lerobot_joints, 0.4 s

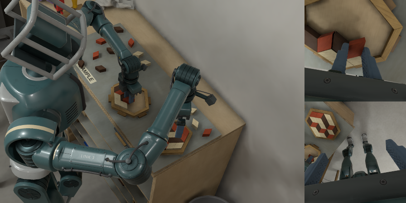R joints 104 19 -75 80 -80 111 -115, 476 -69 396, 0 0 -100, 0 -100 0, 110. L joints 32 70 -58 128 -119 83 -89, 309 283 60, 0 1 -100, 60 -80 -1, 26. Torso joints 502. Base. Camera 319 -927 1527, 5 63 -77, 100 3 8
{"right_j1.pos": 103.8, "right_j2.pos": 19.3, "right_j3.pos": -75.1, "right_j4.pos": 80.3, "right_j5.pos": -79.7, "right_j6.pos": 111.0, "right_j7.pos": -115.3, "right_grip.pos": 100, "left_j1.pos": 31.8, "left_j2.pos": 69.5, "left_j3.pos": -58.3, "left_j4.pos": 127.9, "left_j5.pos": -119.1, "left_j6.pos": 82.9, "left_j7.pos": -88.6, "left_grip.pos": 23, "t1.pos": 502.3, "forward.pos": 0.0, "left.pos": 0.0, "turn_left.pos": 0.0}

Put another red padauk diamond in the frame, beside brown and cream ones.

{"right_j1.pos": 103.8, "right_j2.pos": 19.2, "right_j3.pos": -75.2, "right_j4.pos": 80.3, "right_j5.pos": -79.7, "right_j6.pos": 111.0, "right_j7.pos": -115.3, "right_grip.pos": 100, "left_j1.pos": 30.3, "left_j2.pos": 70.2, "left_j3.pos": -59.0, "left_j4.pos": 128.5, "left_j5.pos": -120.7, "left_j6.pos": 81.3, "left_j7.pos": -88.0, "left_grip.pos": 19, "t1.pos": 502.3, "forward.pos": -0.1, "left.pos": -0.1, "turn_left.pos": 0.0}
